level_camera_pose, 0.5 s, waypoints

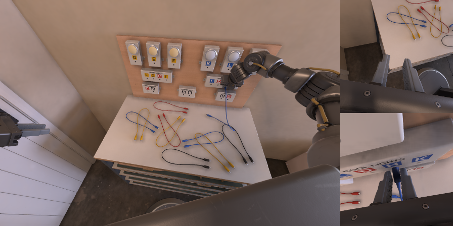R 353 511 648, 9 83 56, 99 0 -16, 16. L -478 409 263, 39 74 54, 82 0 -58, 25. Base. Head -13 50. Camera 746, 0 77 64, 100 0 0
R588628412509583556599500484016 L380602316539574554582500442025 B500500500 E500500

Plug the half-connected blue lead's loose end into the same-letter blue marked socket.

R588624407508584554599499487025 L381602316
